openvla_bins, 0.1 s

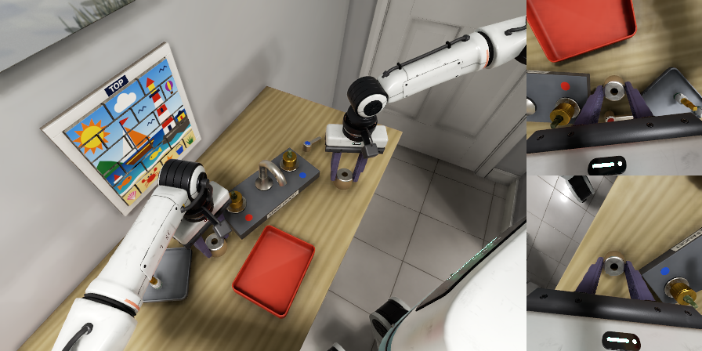R 217 0 762, 6 59 81, -99 -5 11, 47. L -114 158 673, 6 59 81, -61 67 -44, 48. Base. Camera 660, -6 -59 -81

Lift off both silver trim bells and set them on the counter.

128 128 128 128 128 128 116 128 128 128 128 128 128 115 128 128 128
